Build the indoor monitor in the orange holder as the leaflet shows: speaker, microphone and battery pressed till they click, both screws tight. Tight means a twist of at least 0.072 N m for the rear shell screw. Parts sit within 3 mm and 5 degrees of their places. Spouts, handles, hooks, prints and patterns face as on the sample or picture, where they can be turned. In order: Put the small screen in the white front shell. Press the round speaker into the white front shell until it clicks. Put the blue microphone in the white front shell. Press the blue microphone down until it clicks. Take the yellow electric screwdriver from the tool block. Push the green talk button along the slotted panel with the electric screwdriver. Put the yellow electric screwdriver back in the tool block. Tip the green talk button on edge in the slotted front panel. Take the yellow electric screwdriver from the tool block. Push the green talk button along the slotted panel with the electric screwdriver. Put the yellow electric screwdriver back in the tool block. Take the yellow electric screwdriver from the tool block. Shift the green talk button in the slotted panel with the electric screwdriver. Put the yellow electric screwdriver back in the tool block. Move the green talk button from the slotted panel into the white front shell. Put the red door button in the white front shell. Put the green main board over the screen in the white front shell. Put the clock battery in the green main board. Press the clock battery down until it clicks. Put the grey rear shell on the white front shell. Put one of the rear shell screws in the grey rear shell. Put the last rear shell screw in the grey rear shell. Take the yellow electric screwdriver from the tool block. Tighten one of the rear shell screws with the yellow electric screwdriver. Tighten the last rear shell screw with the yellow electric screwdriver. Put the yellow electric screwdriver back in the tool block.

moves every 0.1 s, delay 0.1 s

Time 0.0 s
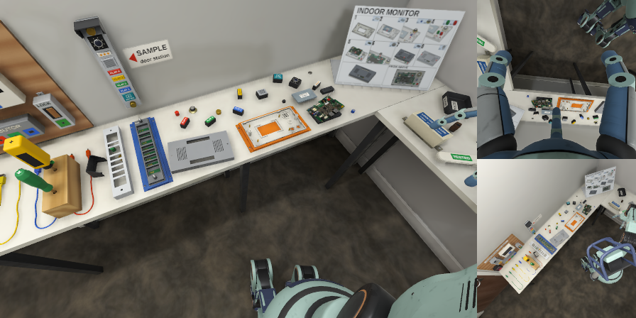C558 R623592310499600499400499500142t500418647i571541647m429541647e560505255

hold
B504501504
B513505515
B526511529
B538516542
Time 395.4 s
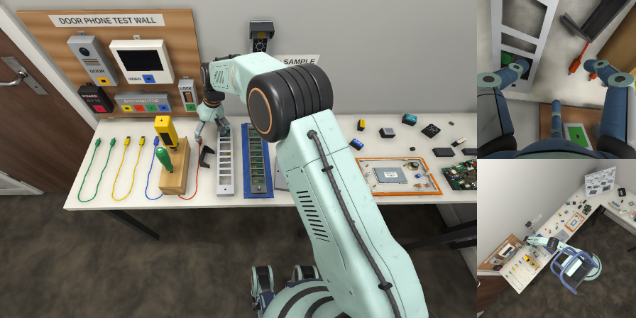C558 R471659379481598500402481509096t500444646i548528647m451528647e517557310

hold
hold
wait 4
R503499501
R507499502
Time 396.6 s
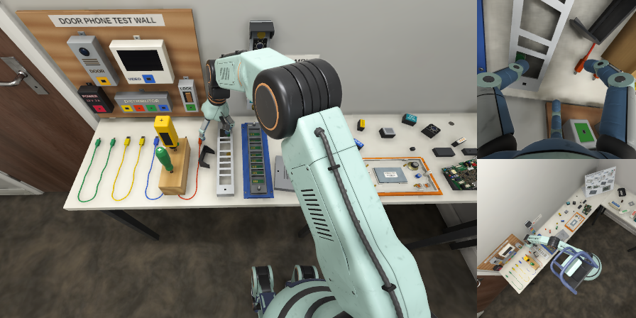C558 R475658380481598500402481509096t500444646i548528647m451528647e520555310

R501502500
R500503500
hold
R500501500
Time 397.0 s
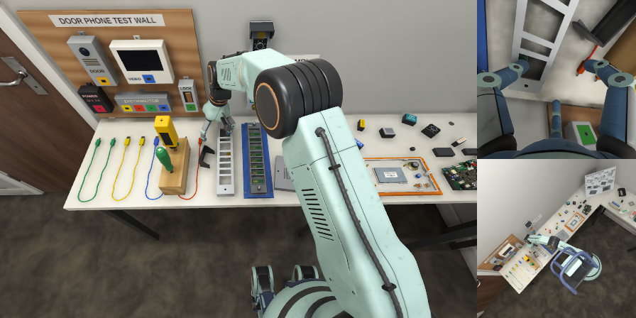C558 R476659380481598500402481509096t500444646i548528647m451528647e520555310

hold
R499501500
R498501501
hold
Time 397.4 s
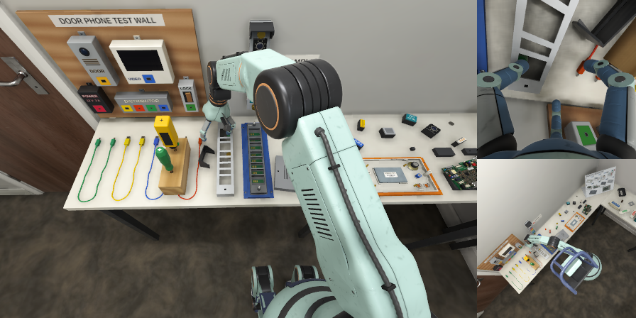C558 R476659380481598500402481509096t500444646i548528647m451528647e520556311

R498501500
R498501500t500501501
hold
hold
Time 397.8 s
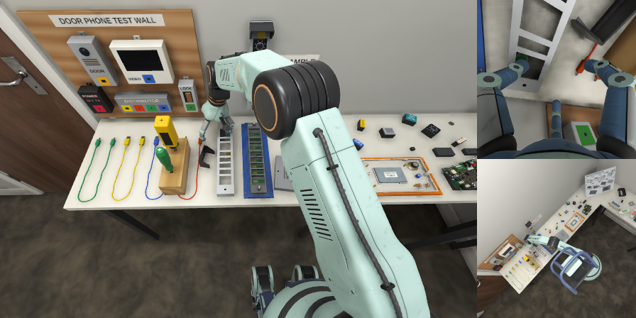C558 R475659380481598500402481509096t500445647i548528647m451528647e519556311

R500501500
hold
Rt500499500
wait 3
R499501500
R498501501t500499500
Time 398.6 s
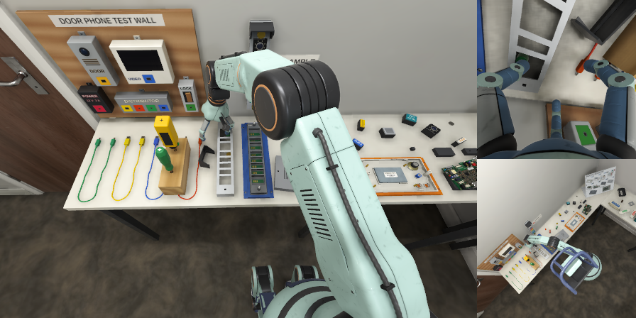C558 R475659380481598500402481509096t500444647i548528647m451528647e519556311

R497501501
R497501501
R498501501
R498501501
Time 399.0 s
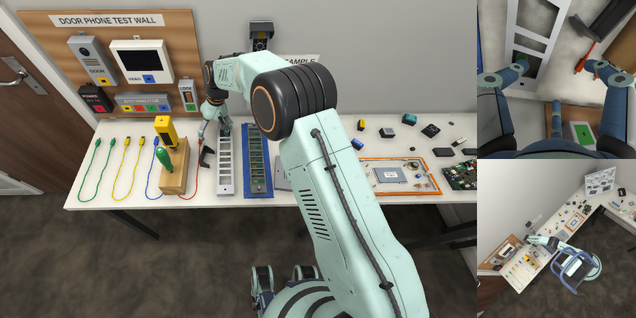C558 R474659380481598500402481509096t500444647i548528647m451528647e519557311

R497501501t500499500
Rt500499500
R498501500t500499499
hold
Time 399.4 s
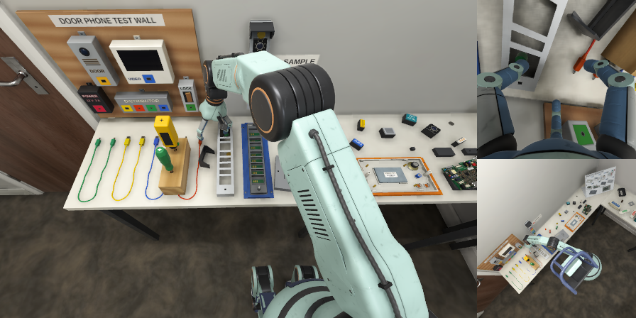C558 R473659381481598500402481509096t500443647i548528647m451528647e518557311

R499501501
hold
hold
R500500500t500501501
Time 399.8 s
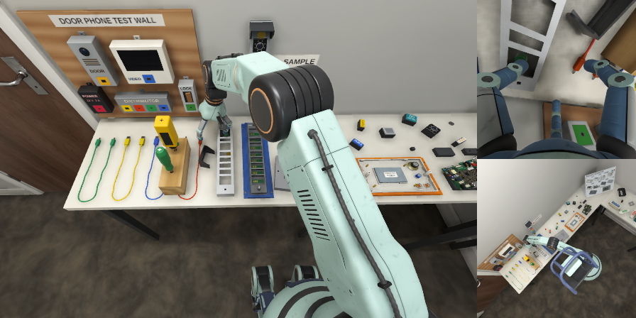C558 R473659381481598500402481509096t500443646i548528647m451528647e518558311

hold
hold
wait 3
R499501501
hold
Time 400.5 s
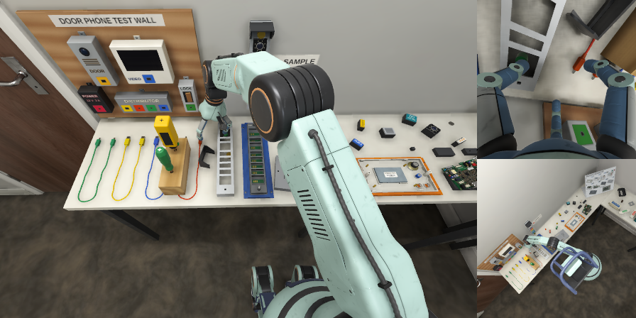C558 R473659381481598500402481509096t500444647i548528647m451528647e518558311

R499501500
R499501500
hold
R499500500
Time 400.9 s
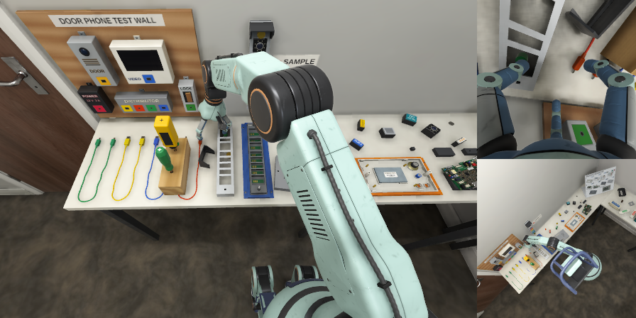C558 R472659381481598500402481509096t500444647i548528647m451528647e518558311

hold
R500499500
R500497500
R500496501
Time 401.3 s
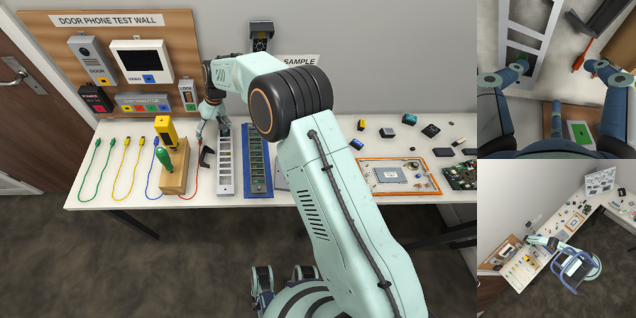C558 R472658381481598500402481509096t500444647i548528647m451528647e518558311

R500495501
R499494501
R499493502
hold
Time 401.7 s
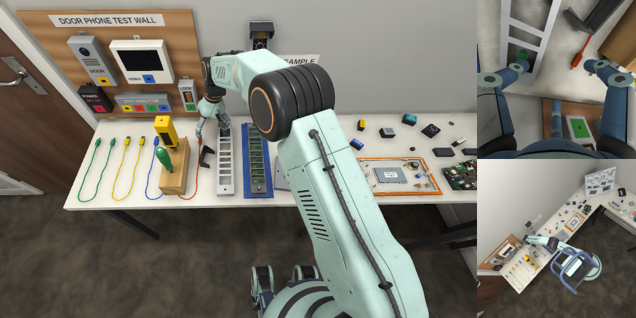C558 R472656381481598500402481509096t500444647i548528647m451528647e518557311

hold
hold
R499500500
hold
hold
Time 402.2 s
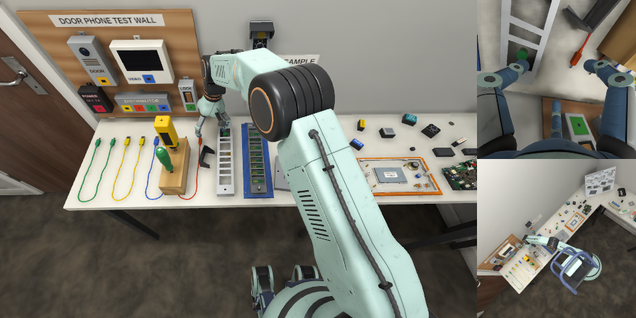C558 R472655382481598500402481509096t500444647i548528647m451528647e518557311

hold
R501503499
R502507498
R502507498
R501506499
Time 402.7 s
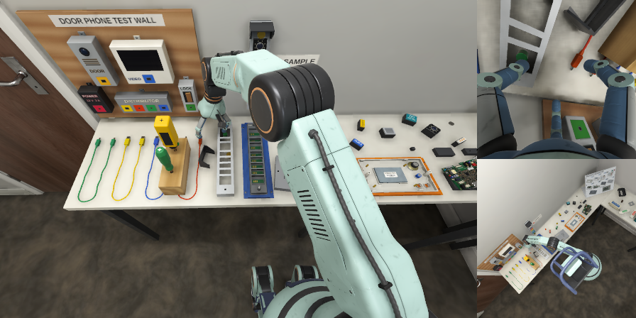C558 R472658381481598500402481509096t500444647i548528647m451528647e518557311

R500504500
R500502500
R500501500
hold
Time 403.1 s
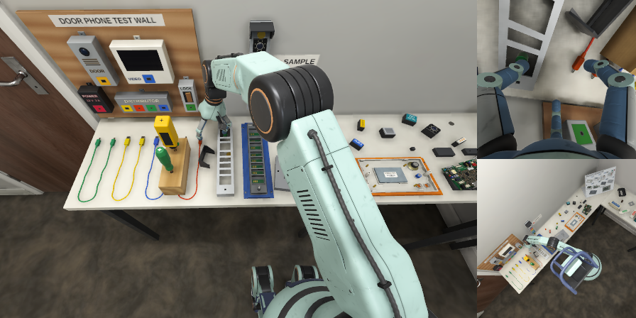C558 R472659381481598500402481509096t500444647i548528647m451528647e518558311

R501501500
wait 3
R500500500
Rt500499500
R500499500
R500498500
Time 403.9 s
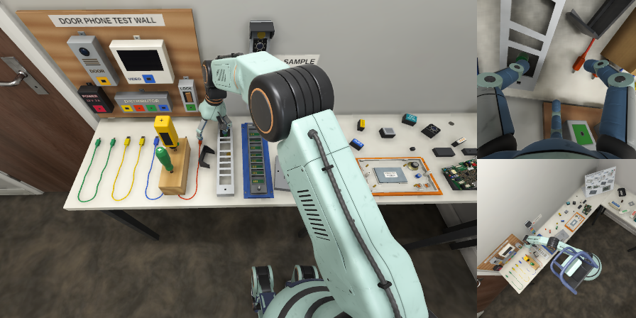C558 R473659381481598500402481509096t500444647i548528647m451528647e518558311

R500496500
R500494500
R499494501
R498494502
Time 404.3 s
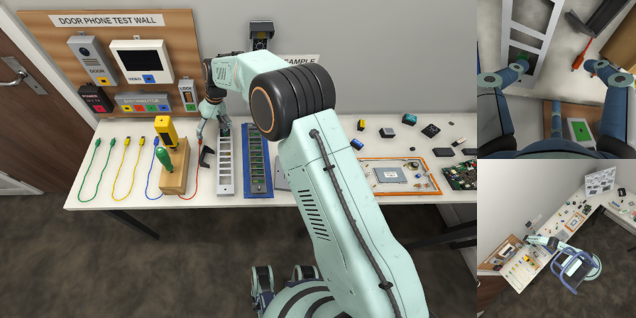C558 R473657381481598500402481509096t500444647i548528647m451528647e518557310

R499496502
hold
hold
hold
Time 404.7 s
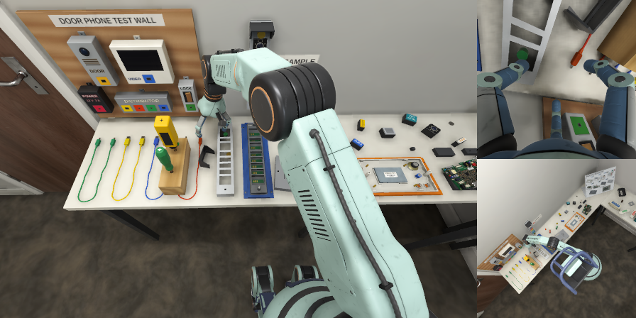C558 R472655381481598500402481509096t500444647i548528647m451528647e518557310

hold
R500495500500501500500
R500490500500503500500
R502484499499510500500
R504481499497518500500t500506500i496498500m505498500
R505486499496525501500t500501500i499499500m502500500
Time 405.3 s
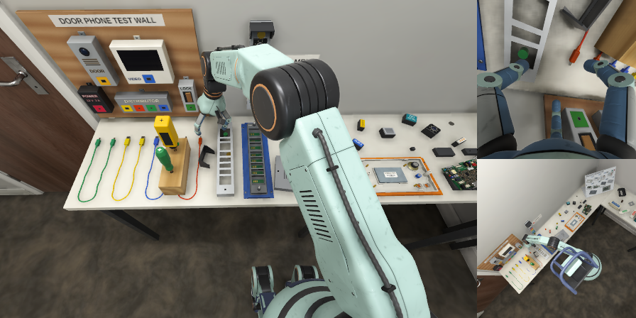C558 R473651381481598501403481516096t500444647i548528647m451528647e519554309

R506494498496529501500t500504500i494497500m506497500
R507499498496531501500t500503500i496498500
R507499499496531501500
R506500499496531502500t500504500i496498500m504498500
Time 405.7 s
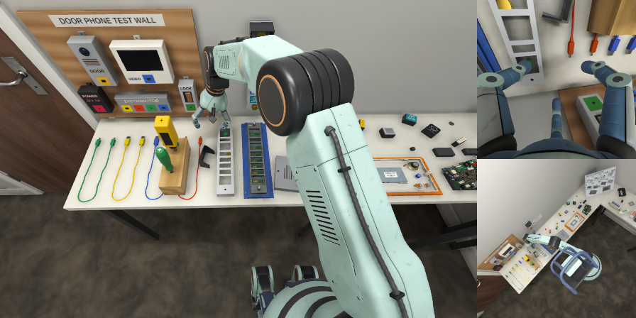C558 R476648381481598504422482560085t500449647i543525647m457525647e521548307

R506500498496531502500t500504500m503498500
R507500498496531502500i496497499m505497499
R507500498496531502500t500502500i499499500m501499500
R506500498496531503500t500504499i495497499m504497499
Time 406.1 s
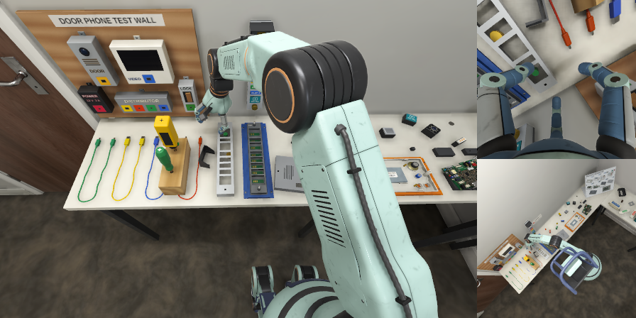C558 R478648380480598507458485590076t500453647i540523647m461523646e523545305

R506500498496531503500t500501500i501500500m499500500
R507500498496531503500i501501500m499501500
R507500499496531503500
R507500499495531504500
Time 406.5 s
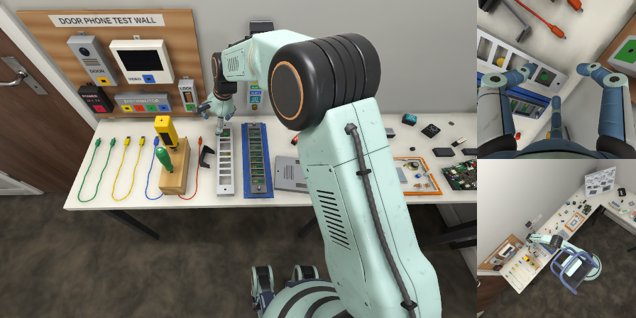C558 R481648379481598511504490599074t500454647i539523647m461522646e524542304

R507500498495531504500
R507500498496531504500
R506500499496531504500
R506500498496531505500
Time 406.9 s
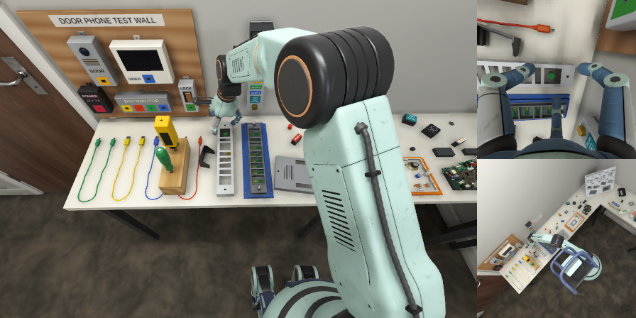C558 R484648379481597514550498587075t500454647i540523647m461523646e526540303

R507500498496531505500
R507501498496531505500
R506504498496530506500
R505511499496526505500
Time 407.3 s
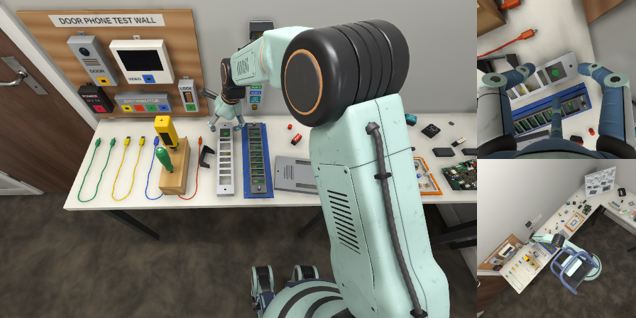C558 R487648378480597517583507555075t500454647i540523647m461523646e527538301

R505518499497522504500
R503518500498513503500
R501513500499505501500
R501507500
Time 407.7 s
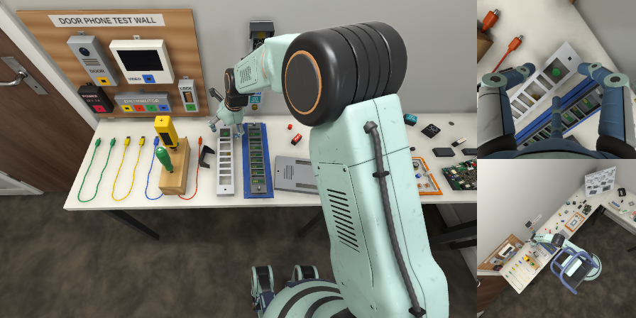C558 R489655378480596518594514530075t500454647i540523647m461523646e527540303

hold
hold
hold
hold
R500502499502500503500
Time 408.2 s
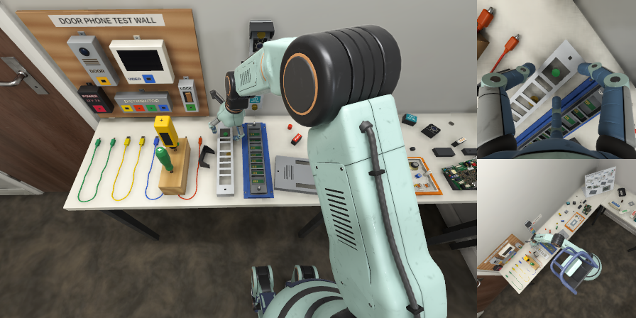C558 R489656378480596519594513530075t500454647i540523647m461523646e527540304

R500505498505500505500
R501508497508500508500
R501510497509499510500
R502508498508500508500
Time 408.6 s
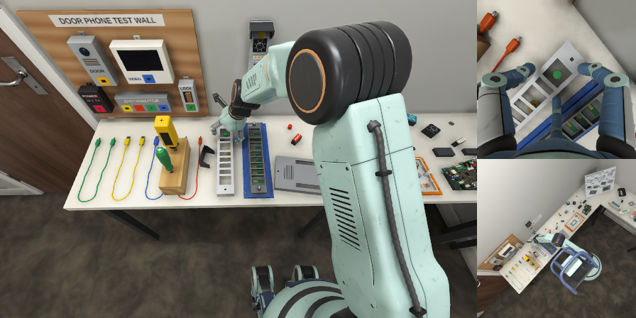C558 R489659377470591528592521532076t500454647i540523647m461524646e530539303

R502505500505500505500
hold
R500501501
hold
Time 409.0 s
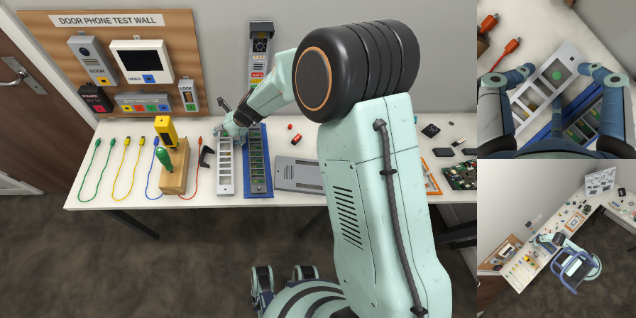C558 R489660377466588532591523533076t500454647i540523647m460523646e531539303

hold
Rt500506500i495497500m505497500
Rt500512500i490494500m510494500
Rt500512500i490494500m510494500
R499500500t500513500i490494500m498500500
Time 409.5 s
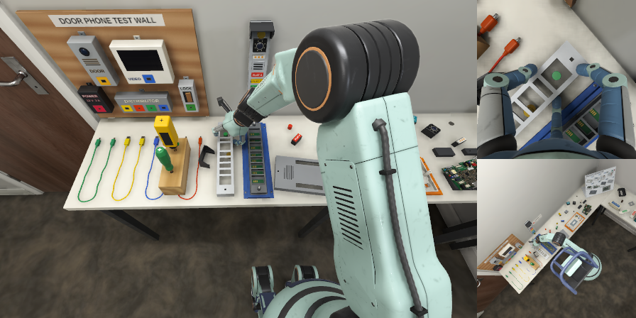C558 R489660377466588532591523533063t500462647i534520647m463522647e531539303

Rt500513500i489494500
Rt500512500i489494500
Rt500506500i491494500m499500500
Rt500504500i495497500
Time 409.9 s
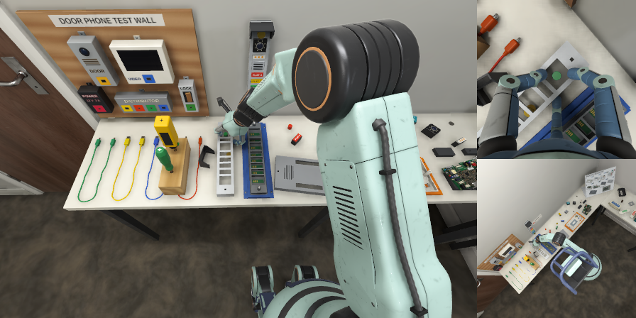C558 R489660377466588532591523533045t500478647i521513647m461523647e531539303

Rt500502499i498499499m503498500
Rt500505498i496498497m507495499
Rt500507497i493496496m510493498
hold
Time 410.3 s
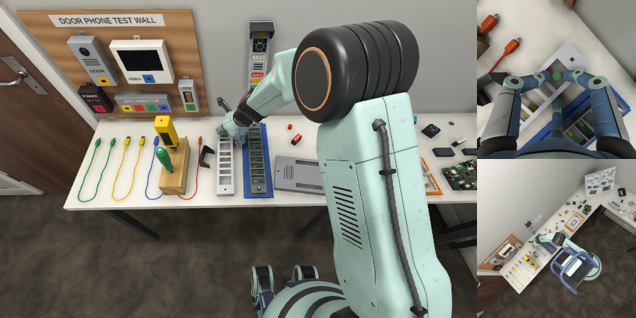C558 R489660377466588532591523533039t500481646i517510646m463523647e531539303

Rt500505498i495497498m510493498
Rt500503499i497498499
hold
Rt500501500i498499500m509493498
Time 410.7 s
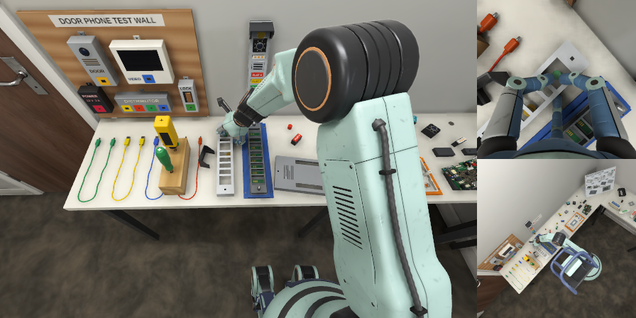C558 R489660377466588532591523533027t500488643i510506642m466522646e531539303

Rt500501500
Rt500501500m509493498
Rt500501500i499499500m509492498
Rt500501500i499499500m509492498
Rt500501500m509492498
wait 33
Rt500499500i501501500m507493498
Rt500498501i502501501m506494499
Ri503502501m505495499
Rt500498501
Ri502501501m504495499
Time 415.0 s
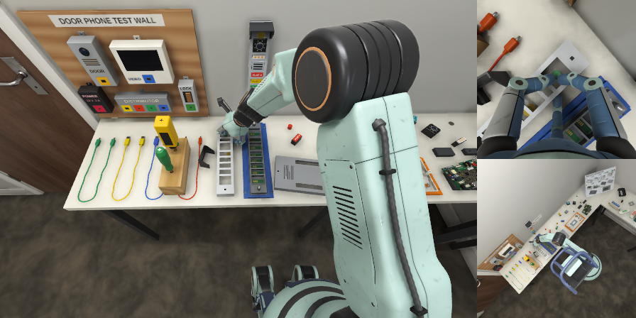C558 R489660377466589532591523533026t500489644i510506643m467522646e531539303

Rt500499501
Rt500499501i501501501m504495499
hold
hold
Rm504495499
Ri501500500
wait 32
Rt500499500i501501500
Rt500492502i507504502m501497500
Rt500478502i518511503m497499500
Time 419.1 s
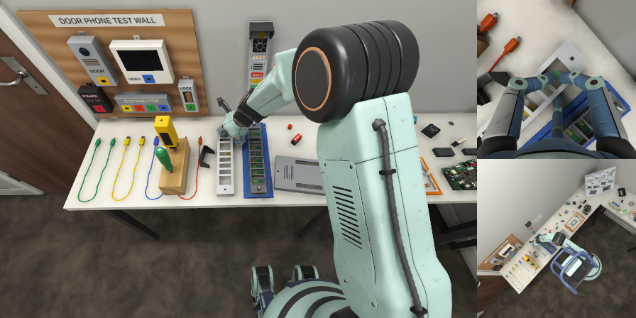C558 R489660377466588532591523533030t500486645i513507645m466522646e531539303

Rt500471501i525514502m494501500
Rt500476499i520512500
Rt500487499i512507499m495500500
hold
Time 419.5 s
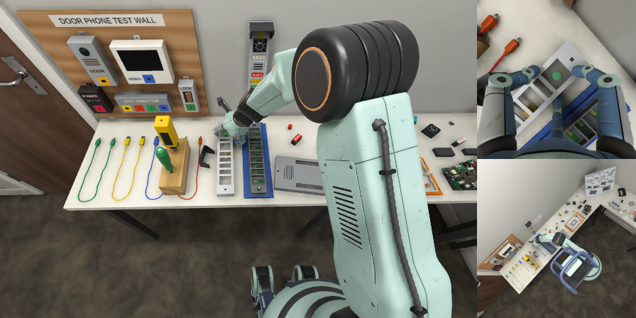C558 R489660377466588532591523533068t500458647i535520647m462523646e531539303

Rm497499500
Rt500506500i495497500m499499500
Rt500512500i490494500
Rt500512500i490494500
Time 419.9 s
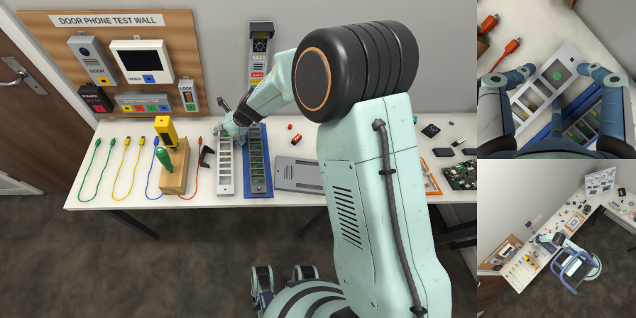C558 R489660377466588532591523533069t500460647i535520647m459523646e531539303

Rt500512500i490494500
Rt500512500i490494500
Rt500512500i490494500
Rt500502500i498499500m502499500
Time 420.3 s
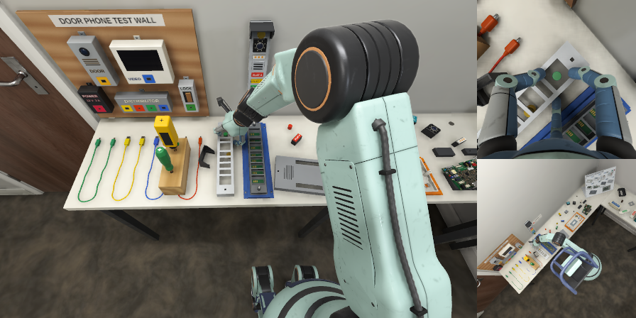C558 R489660377466588532591523533052t500473647i525514647m459523646e531539303

Rt500500498i498499498m506496499
Rt500500498i498499497m508495499
Rt500504499i494497498m510494499
hold
hold
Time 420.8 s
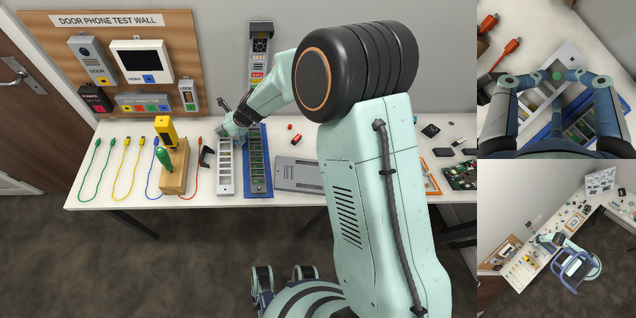C558 R489660377466588532591523533042t500478645i519511644m463522646e531539303

Rt500502500i498499500m508495499
Rt500502500i498499500m508494499
Rt500502500
hold
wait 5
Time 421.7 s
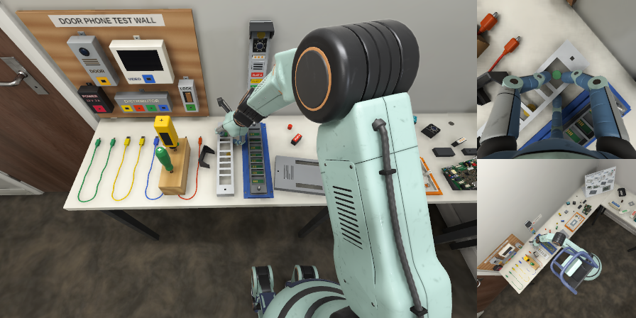C558 R489660377466588532591523533035t500481645i515509644m465522647e531539303

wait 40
R498500501499500499500
R497501502497500497500
R496502502495500495500
R497502502495501494500
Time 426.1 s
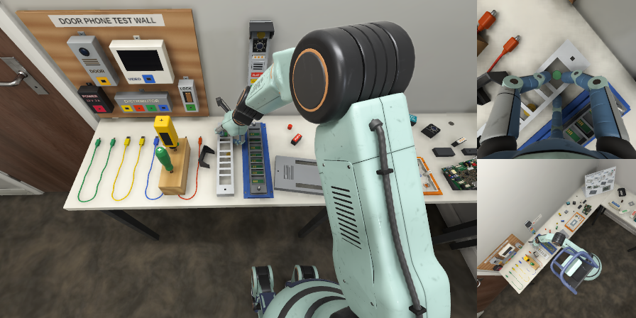C558 R489661377470591528592521533035t500481645i515509644m466522647e529540304

R497503503495501495500
R498502503496500495500
R499501502498500497500
Rt500502499i498499499m508494498
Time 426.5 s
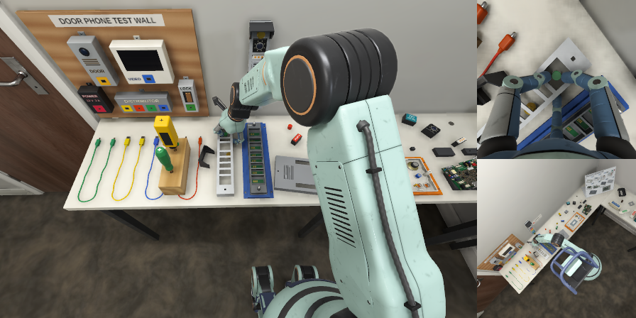C558 R489662377476595523594516531035t500481645i515509644m466521646e527542305

hold
Ri499499500
Rt500501500
R498500501
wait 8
Rt500499500m507495499
Ri501501500m506495499
hold
Rt500499501i501501501
Ri501501501m505496499
hold
hold
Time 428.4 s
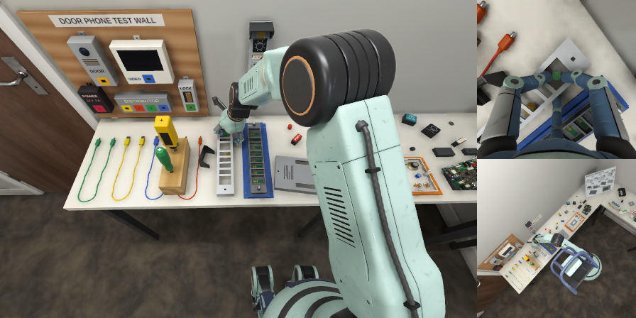C558 R489662377476595523594516531036t500481645i516509645m466521646e527542305

Ri501500500
hold
hold
hold
hold
Rt500499500
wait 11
R498502501498500499500
R498503501497500497500
R498503502496501496500
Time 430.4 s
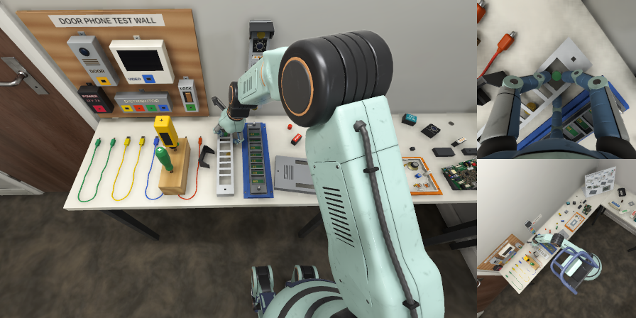C558 R489662377478596520594515531035t500481645i516509645m466521646e527543306

R498503502496501495500
R498504502496500496500
R498504501497500496500
Rm504496500
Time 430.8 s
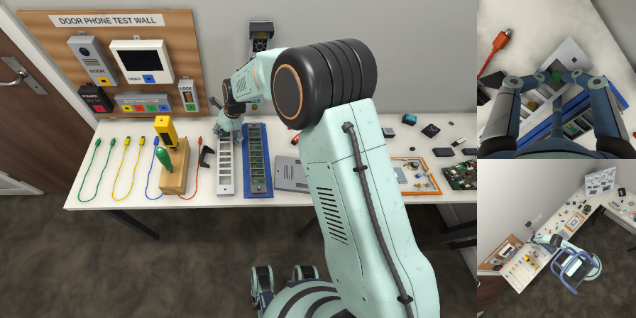C558 R489663378485598514595510530035t500481645i516509645m467521646e525546307

hold
hold
R499502501499500500500
R499503501
R499504501499501499500
